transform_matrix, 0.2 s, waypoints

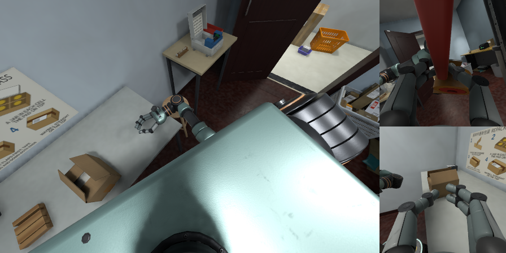R 466 30 239, -5 99 -14, 100 5 0, 12, tips 0 -15 145, 12 14 146, -12 14 147. L 139 54 229, -10 -95 31, -91 -4 -42, 16, tips 0 17 145, 12 -16 148, -12 -16 146. Base. Camera 104 -33 821, 37 -24 -90, -54 -84 0
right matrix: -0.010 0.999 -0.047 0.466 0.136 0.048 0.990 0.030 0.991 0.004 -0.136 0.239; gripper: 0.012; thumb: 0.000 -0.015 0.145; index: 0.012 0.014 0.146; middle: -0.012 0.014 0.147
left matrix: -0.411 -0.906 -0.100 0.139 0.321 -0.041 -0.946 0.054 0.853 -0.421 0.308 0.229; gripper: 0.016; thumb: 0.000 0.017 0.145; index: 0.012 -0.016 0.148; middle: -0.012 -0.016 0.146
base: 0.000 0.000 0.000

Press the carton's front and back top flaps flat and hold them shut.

right matrix: -0.011 0.999 -0.047 0.465 0.136 0.048 0.990 0.030 0.991 0.004 -0.136 0.239; thumb: 0.000 -0.016 0.145; index: 0.012 0.014 0.147
left matrix: -0.409 -0.907 -0.102 0.139 0.326 -0.041 -0.944 0.054 0.852 -0.420 0.313 0.230; gripper: 0.001; thumb: 0.000 -0.005 0.134; index: 0.012 0.002 0.139; middle: -0.012 0.001 0.139
